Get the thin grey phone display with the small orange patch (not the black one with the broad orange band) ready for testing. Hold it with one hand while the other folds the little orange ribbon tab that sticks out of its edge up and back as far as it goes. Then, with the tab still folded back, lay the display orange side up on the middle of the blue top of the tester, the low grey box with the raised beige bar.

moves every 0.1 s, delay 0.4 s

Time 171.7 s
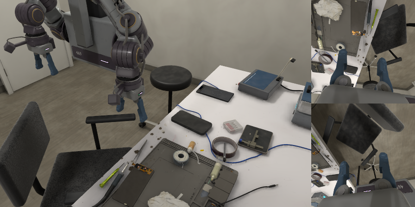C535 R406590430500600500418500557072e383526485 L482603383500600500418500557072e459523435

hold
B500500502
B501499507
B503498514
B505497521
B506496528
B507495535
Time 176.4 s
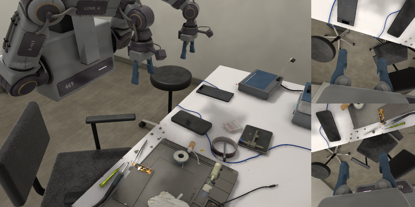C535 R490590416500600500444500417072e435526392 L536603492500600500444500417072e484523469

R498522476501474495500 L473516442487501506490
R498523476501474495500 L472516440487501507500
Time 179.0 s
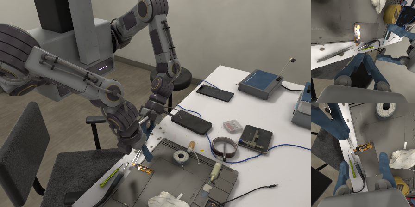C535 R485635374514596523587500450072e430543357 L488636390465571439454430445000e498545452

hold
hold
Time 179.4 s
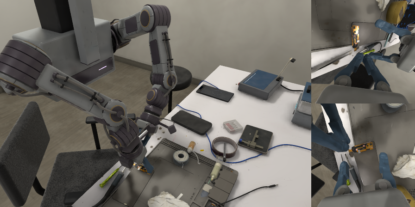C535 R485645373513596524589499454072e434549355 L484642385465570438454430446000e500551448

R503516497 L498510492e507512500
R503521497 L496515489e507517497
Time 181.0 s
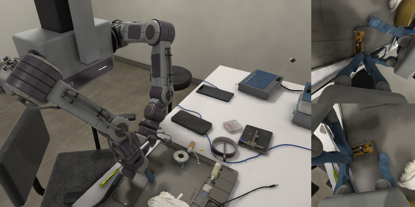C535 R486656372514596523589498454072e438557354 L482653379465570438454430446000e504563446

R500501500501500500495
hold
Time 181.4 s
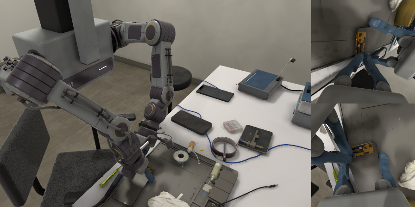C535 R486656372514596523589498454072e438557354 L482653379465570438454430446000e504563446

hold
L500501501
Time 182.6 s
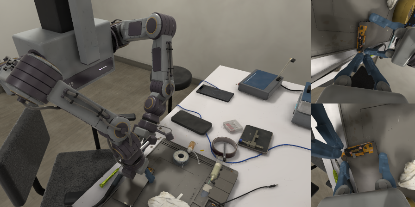C535 R486655372514596523589498454070e438557354 L482648385465571438454430446000e504558449

R500450500
R500451500
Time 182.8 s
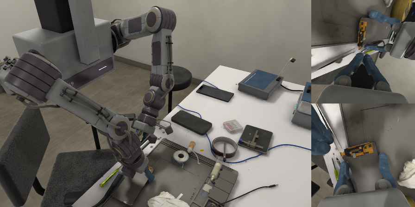C535 R486654372514596524589498454070e438556354 L482644388466571438454430446000e504554451

R500457500
R500470501
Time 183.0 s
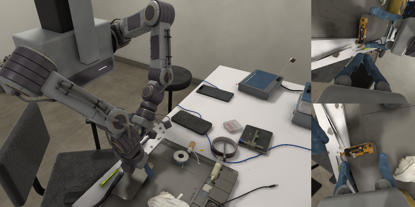C535 R486648372514596523589498454070e436552355 L480639389465570438454430446000e503549453

R500483501
hold
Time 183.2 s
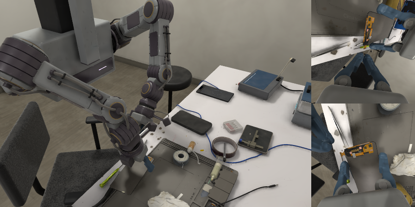C535 R486640372514596523589498454070e433548355 L480637389465571438454430446000e502547454

hold
hold
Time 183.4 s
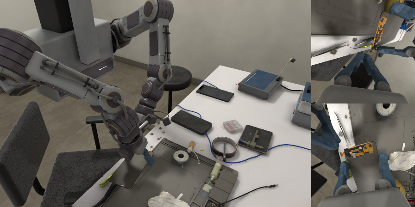C535 R486633372514596523589498454070e429543356 L480637389465570438454430446000e502546454

hold
L497495495
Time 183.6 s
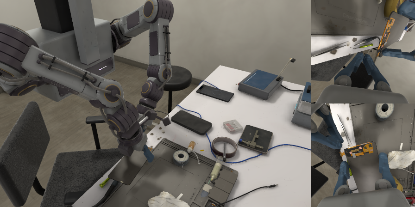C535 R486631372514596523589498454070e428542357 L480637389465570438454430446000e502546454

L494490490
L494486488
L495485490
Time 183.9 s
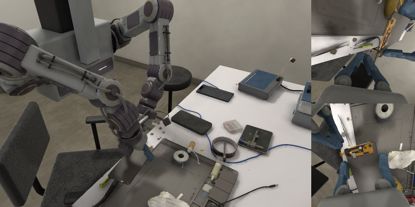C535 R486631372514596524589498454070e428542357 L480637389465570438454430446000e502546454

L496484493
L497484494
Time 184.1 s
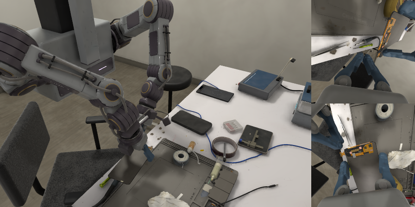C535 R486631372514596524589498454070e428542357 L480636388465570438454430446000e502546454

L498486494
L499488494
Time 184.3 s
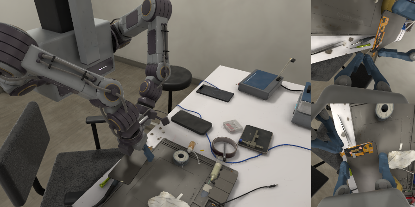C535 R486631372514596524589498454070e428542357 L479634386465571438454430446000e501545454

L501490493
L502491493
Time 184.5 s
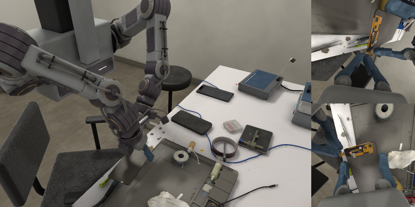C535 R486631372514596524589498454070e428542357 L478631385465571438454430446000e499543454

L505493493
L506495493
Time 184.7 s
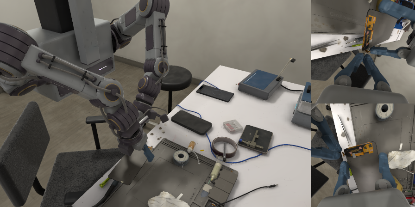C535 R486631372514596524589498454070e428542357 L478630385465570438454430446000e499542454

L508497493
L509498493
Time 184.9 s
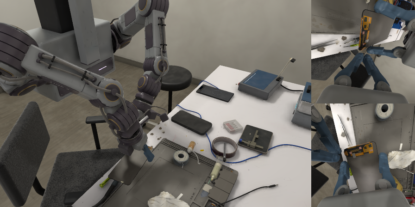C535 R486631372514596524589498454070e428542357 L478628383465571438454430446000e498541455

L510499494
L510500495
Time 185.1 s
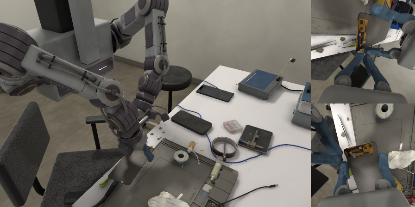C535 R486631372514596524589498454070e428542357 L479627382465571438454430446000e498541455

hold
L504499499
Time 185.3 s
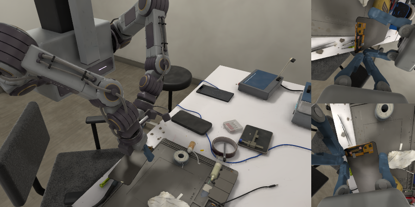C535 R486631372514596524589498454070e428542357 L480626381465570438454430446000e498542455

L502492504
L503483510500500500510
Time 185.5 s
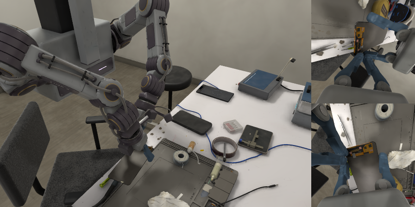C535 R486631372514596524589498454070e428542357 L481626380465570438454430446000e499542455

L505475522500500500507
L508472533500500500517
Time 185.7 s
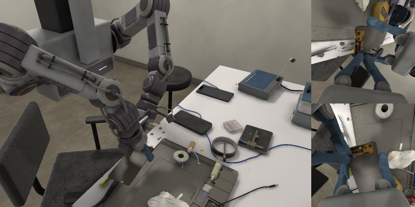C535 R486631372514596524589498454070e428542357 L482626380465570438454430446000e499542455

L509474539
L508479539500500500527
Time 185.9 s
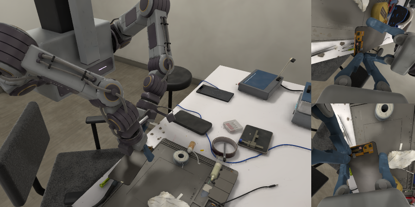C535 R486631372514596524589498454070e428542357 L483625381465570438454430446000e499541456

L506483535
L505487531500500500536
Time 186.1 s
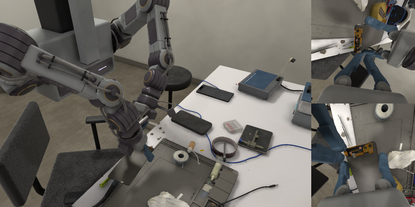C535 R486631372514596524589498454070e428542357 L483622383465570438454430446004e499539458

L505488529
L505489528500501500533
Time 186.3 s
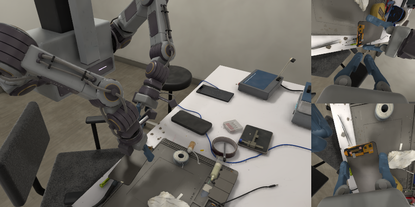C535 R486631372514596524589498454070e428542357 L485617391466570438454430446009e499533466

L505489528
L504490528501501500529
